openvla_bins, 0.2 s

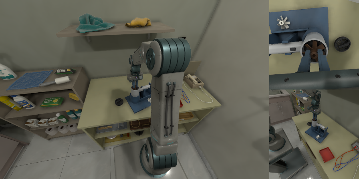R 4 -29 737, 0 71 70, -88 33 -33, 16. Camera 1523, 0 -71 -70

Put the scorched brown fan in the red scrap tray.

137 118 118 128 128 128 0
